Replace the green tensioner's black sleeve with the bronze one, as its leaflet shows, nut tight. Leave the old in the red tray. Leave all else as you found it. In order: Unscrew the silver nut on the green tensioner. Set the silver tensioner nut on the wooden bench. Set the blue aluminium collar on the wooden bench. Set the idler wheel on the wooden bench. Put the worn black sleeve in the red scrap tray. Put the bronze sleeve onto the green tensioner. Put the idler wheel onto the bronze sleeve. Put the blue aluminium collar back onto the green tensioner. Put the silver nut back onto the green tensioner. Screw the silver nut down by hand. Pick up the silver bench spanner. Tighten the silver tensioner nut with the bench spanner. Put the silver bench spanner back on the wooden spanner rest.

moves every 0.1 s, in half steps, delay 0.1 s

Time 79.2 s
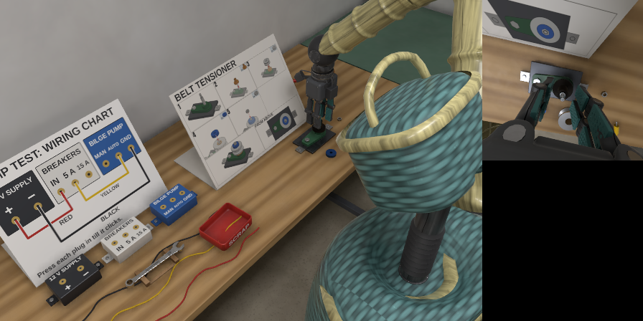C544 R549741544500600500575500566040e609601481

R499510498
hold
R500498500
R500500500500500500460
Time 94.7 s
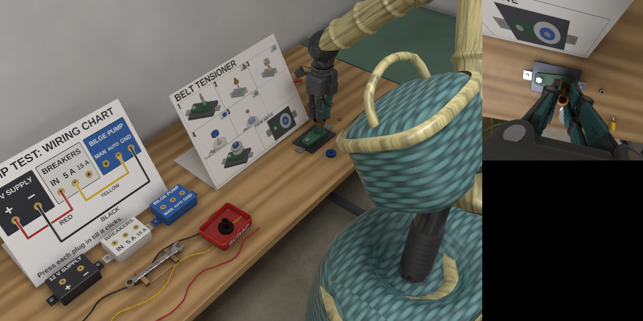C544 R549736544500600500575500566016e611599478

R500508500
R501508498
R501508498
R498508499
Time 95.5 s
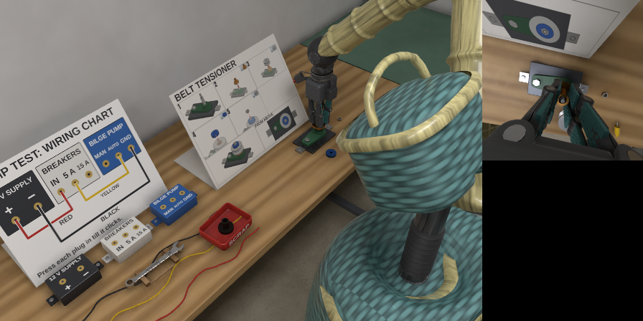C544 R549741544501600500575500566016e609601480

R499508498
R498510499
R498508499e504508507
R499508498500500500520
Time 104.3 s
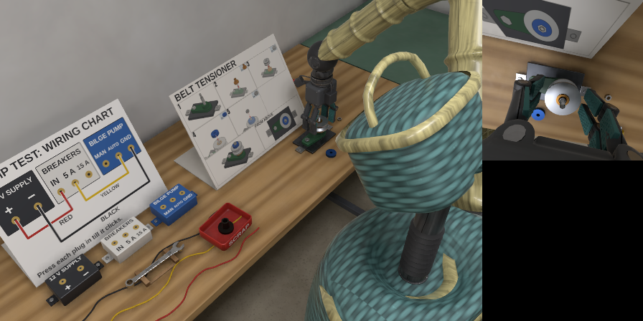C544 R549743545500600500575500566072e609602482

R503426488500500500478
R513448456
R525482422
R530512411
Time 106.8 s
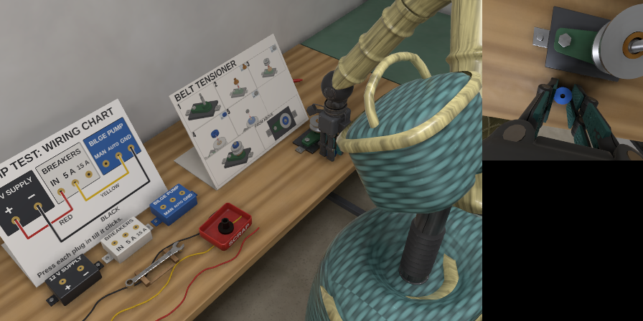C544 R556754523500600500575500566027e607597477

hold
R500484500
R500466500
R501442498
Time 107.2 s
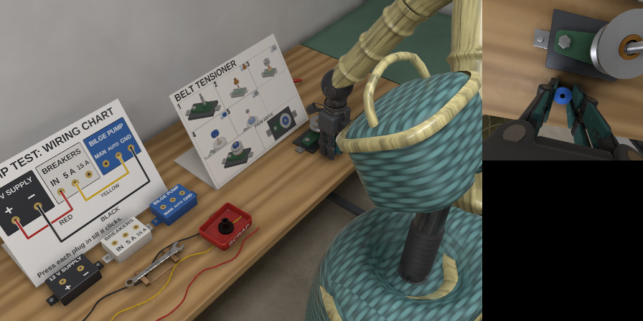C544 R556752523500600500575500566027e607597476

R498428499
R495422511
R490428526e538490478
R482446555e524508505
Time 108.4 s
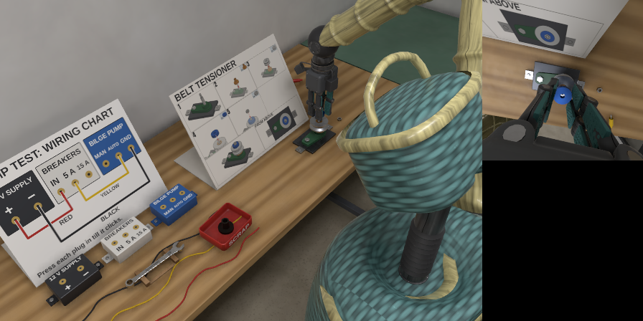C544 R549733545500600500576500566027e612598477

hold
hold
R499502498
R501506498
R501510498
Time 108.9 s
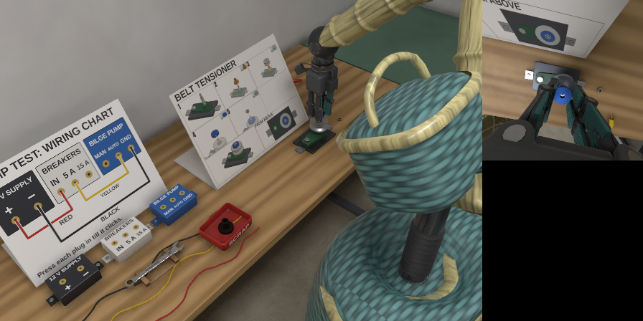C544 R549734544500600500576500566027e612598477

R501512498
R501512498
R500510500
R498510499
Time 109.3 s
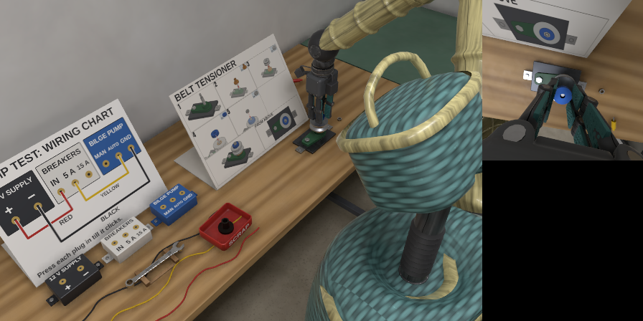C544 R549736544500600500575500566027e611599478

R498510499
R500508500
R500508500499498502519
hold
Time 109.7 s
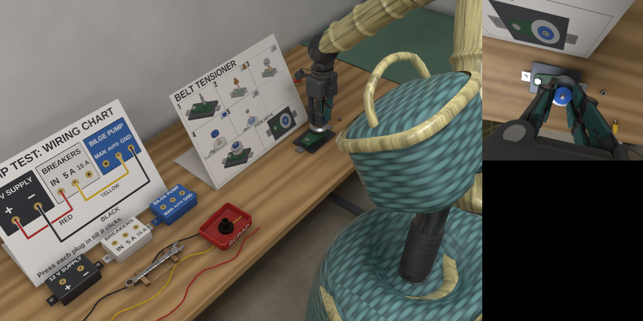C544 R549738544500600500575500566027e610600479

R501502498500500500500
hold
hold
hold
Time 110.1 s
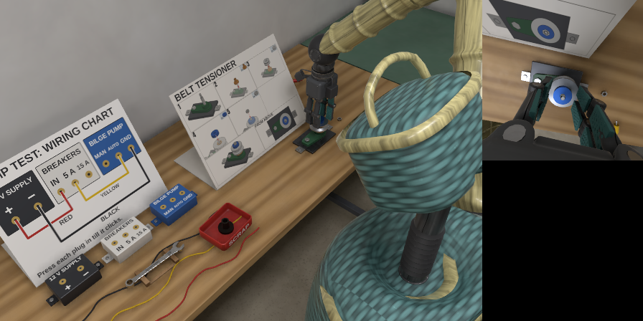C544 R549739544500600500575500566046e611600480

R500498500
hold
hold
R498480499
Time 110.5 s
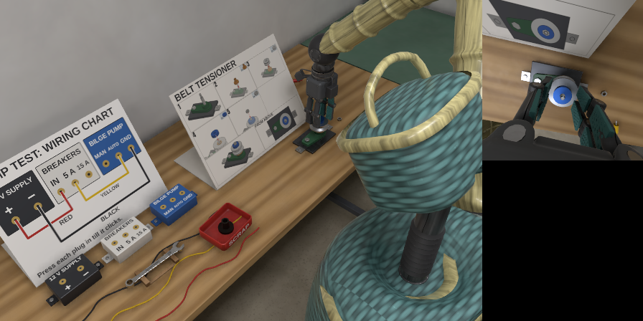C544 R549739544500600500575500566046e611600480

R504464501502498501490
R526458510502488501500e548496487
R554464522500474500500
R575480543498462499500
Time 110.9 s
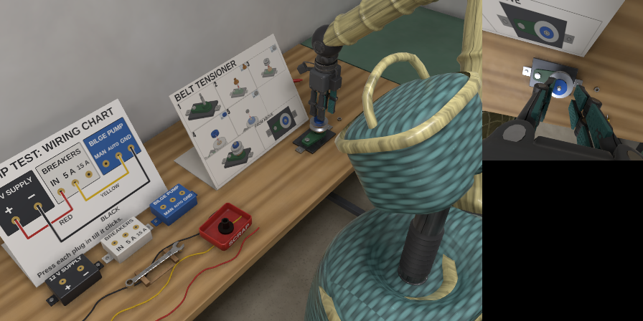C544 R553732546500600501571500571036e616599477

R579500557500454500500
R557518569500454500500
R533536572501462498500
R514560552501478498500e505554547
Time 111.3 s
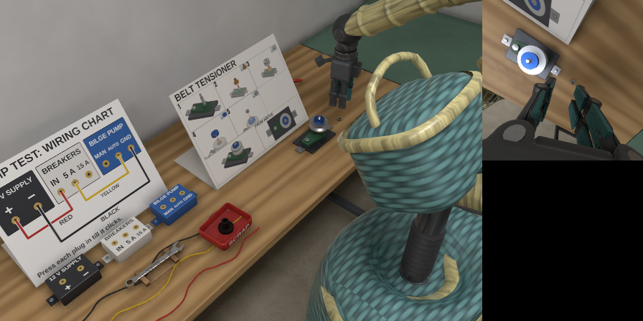C544 R567733559499600500545501589036e632607481

R502574521e495542538
R499560502502498501500
R497540497
R499518498
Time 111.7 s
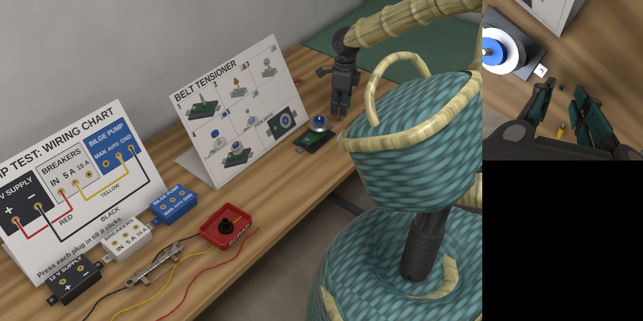C544 R568746564500600500539501592036e632617490

R499506498
hold
hold
R501508498500500500492
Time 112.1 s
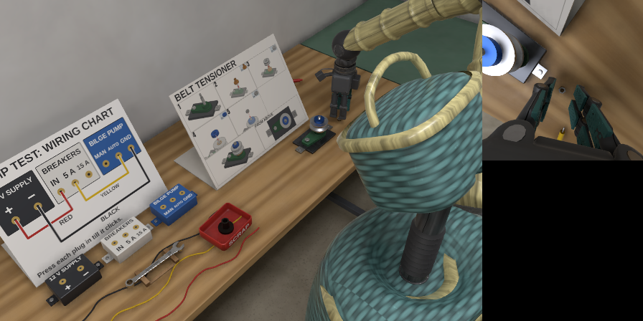C544 R568748563499600500539500592036e632618491

R501520496
R501526496501502498500
R501526498
R498520499
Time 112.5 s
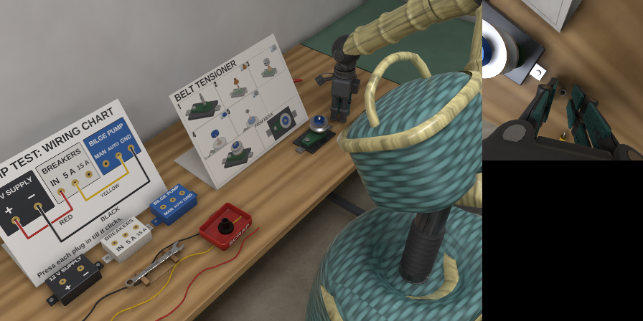C544 R568752563500600500539500592028e630619492

R501514498
R501506498
hold
R500504500500500500472
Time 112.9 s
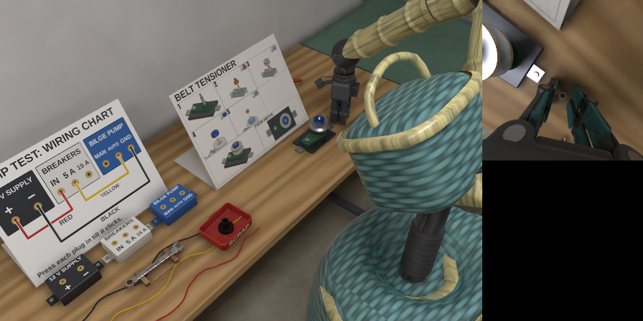C544 R568754563500600500540500592028e629620493

hold
hold
hold
hold
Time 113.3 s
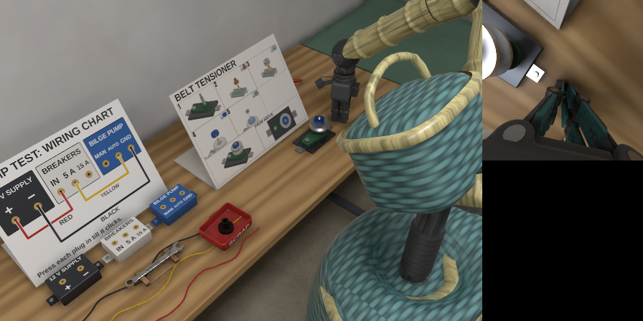C544 R569755563500600500540500592008e629620493

hold
R499486498
R499468498
R498446499
R501430498e522478475
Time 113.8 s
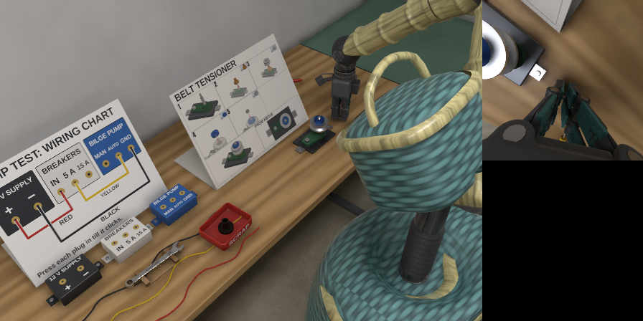C544 R568751563500600500540500592008e630618492

R499420496
R497422489
R487440465
R474460438
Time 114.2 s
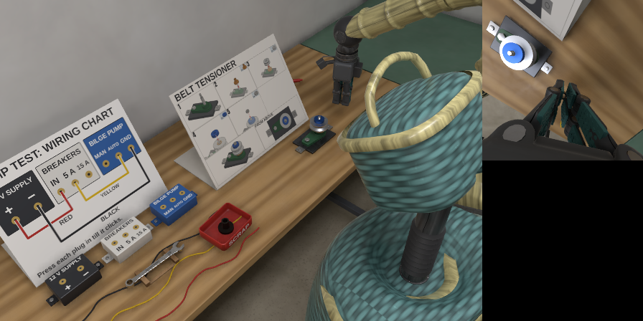C544 R568734561500600501540500592008e634612485

R453478432e483468474
R435490439e465476490
R426500455
R430504467
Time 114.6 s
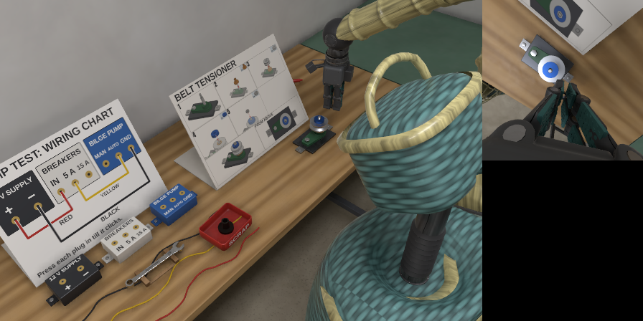C544 R557730548500600501539499592008e630605479

R454512478
R480516490
R495514496
hold
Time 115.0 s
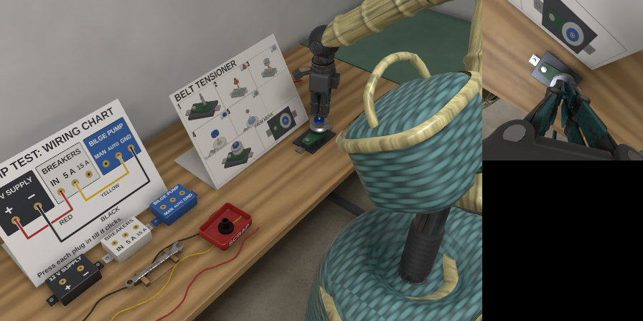C544 R549733544500600500540500592008e622603481

hold
hold
R500498500
hold
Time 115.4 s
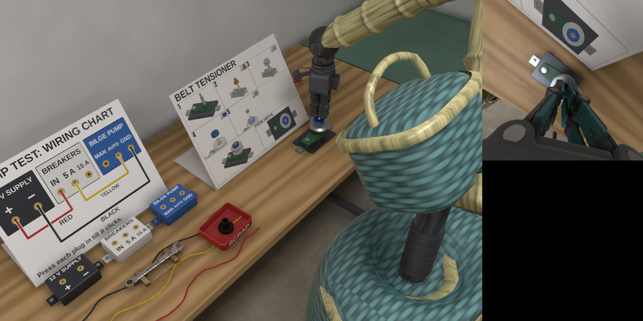C544 R549733544500600500539500592008e621603481

R501500502
hold
hold
hold
R499504498
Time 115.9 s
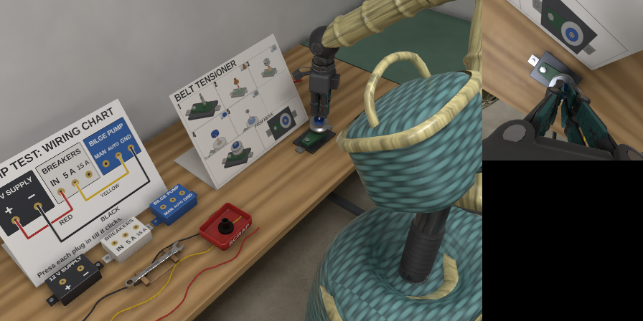C544 R549733545500600500540500592008e622603481

R499510496
R499512498
R500508500
R501504498
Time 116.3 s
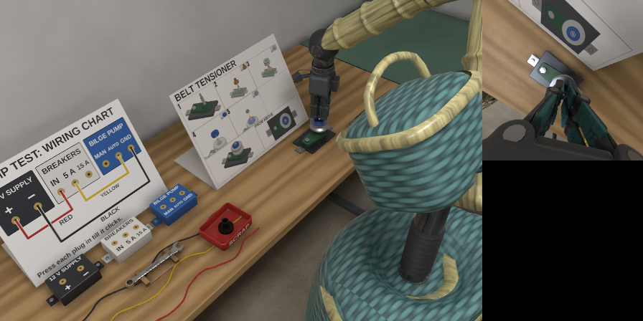C544 R549735544500600500539500592008e621604482

R501502498
hold
hold
R501502498500528500500
R501502498498562499500e460480486
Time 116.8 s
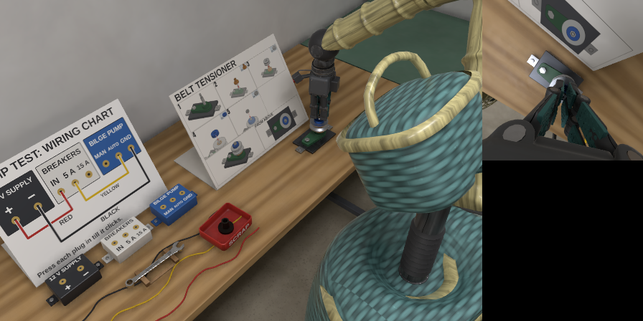C544 R549735544500600500541500591008e621604482

R501502498498592499500
R501502498501610498500
R501502498501618498500e405462468
R501502498499620498500
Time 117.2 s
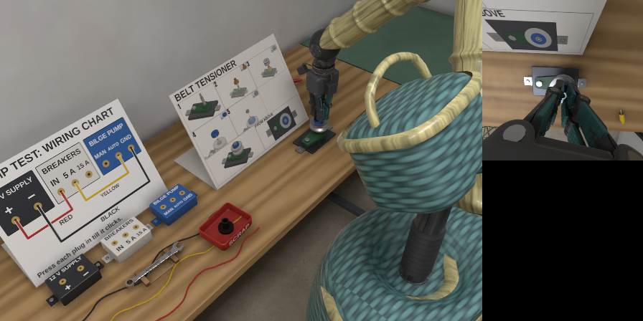C544 R549735544499600500590501543008e608597477

R501502498499622498500
R501504498499620498500
R501504498499622498500e397486468
R501504498499618498500
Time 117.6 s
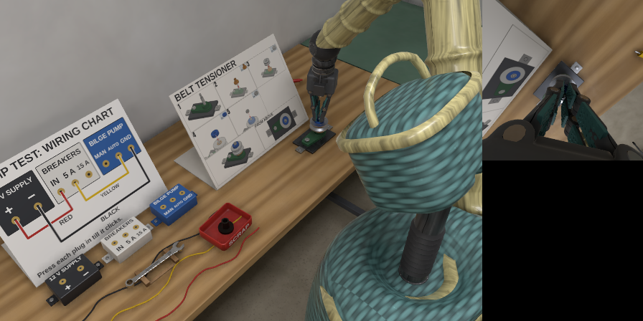C544 R549735544499600500591501457008e589592470

R501504498499600498500
R500502500499574498500e435502481
R500500500499542498500
R501496498
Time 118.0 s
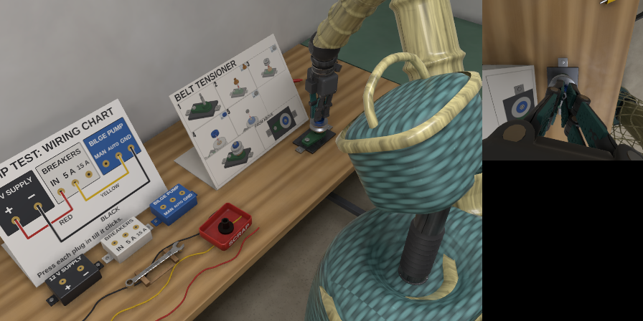C544 R549735544499600500546500411008e572591464

hold
hold
R501498498500500500500
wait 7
R500498500500498500516
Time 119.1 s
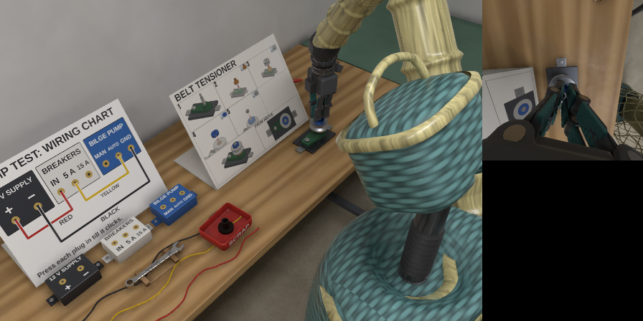C544 R549735544500600500544500410008e570591464

R500496500
R500498500501498498500
R500500500501490498500
R500500500500450500500
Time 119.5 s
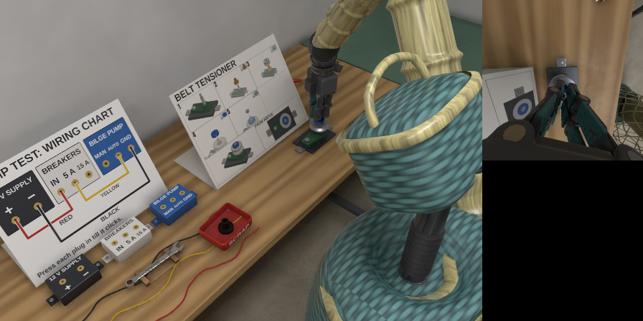C544 R549735544500600500546500411008e570591464

R501502498499408502500
R502502499499388502500
R501500498500384500500e599510533
R498498499502382501500
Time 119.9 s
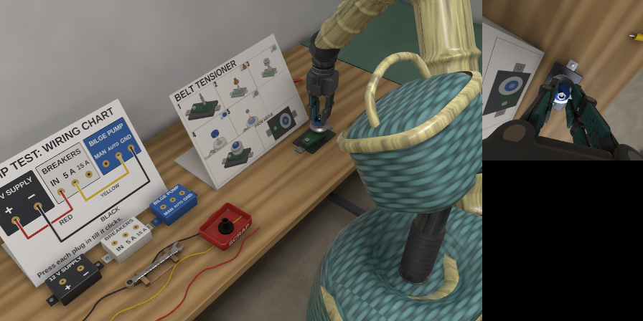C544 R549736544500600499591500458024e583591468

R500498500500382500500
R501500498500382500500
R498500499499382502500
R501500498499384502500e598544535
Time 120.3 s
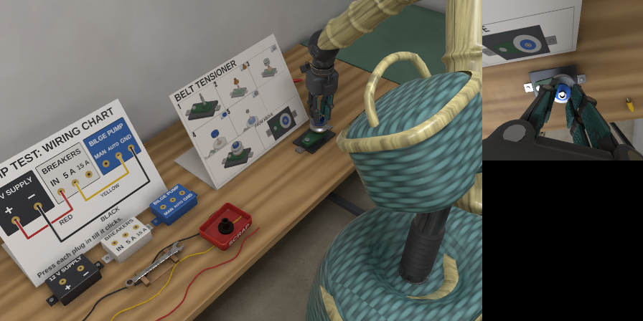C544 R549736544500600500590500544024e603595475

R500498500500382500500
R500500500500382500500
R498500499500384500500e580554534
R499500498500384500500
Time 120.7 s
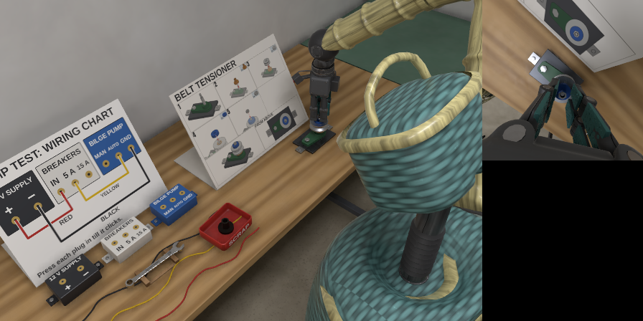C544 R549736544500600500524500597024e622605482

R501500498499384502500
R498500499499386502500e561560526
R498500499500388500500
R501500498500388500500e546554522
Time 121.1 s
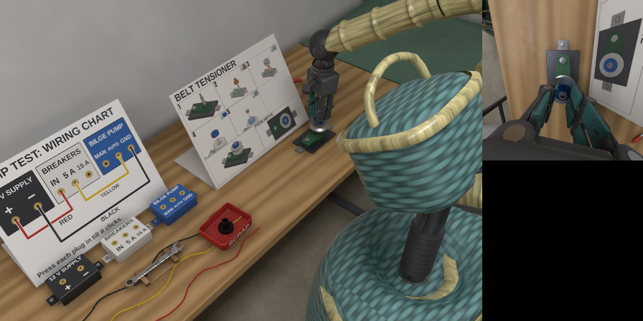C544 R549736544500600500442500581024e637617488

R499498498500390500500
R499500498500402500500e535546516
R498500499500422500476
R500500500500452500500
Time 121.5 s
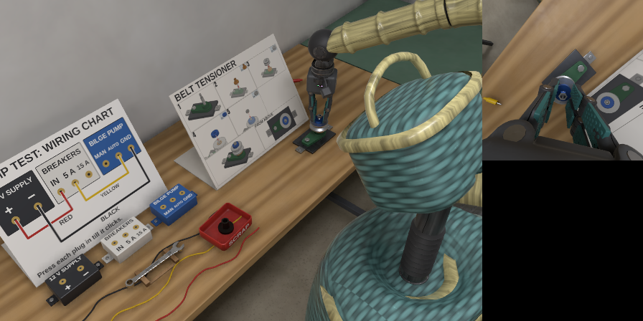C544 R549736544500600500402500519024e645628493

R501498498500480500500
R499498498500494500500
R501498498500502500500
R501498498500538500500
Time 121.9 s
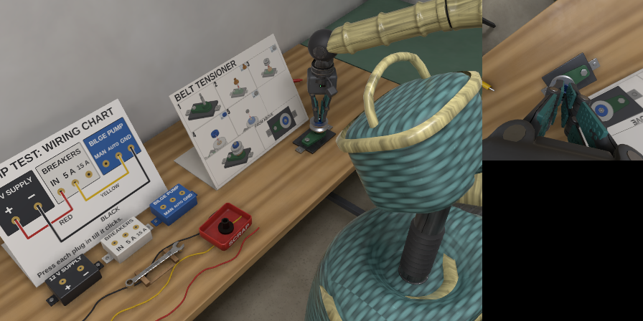C544 R549736544500600500400500503008e647630493

R501498498500580500500e480470490
R501498498500604500500
R501498498500612500500
R501498498501616498500e452446478
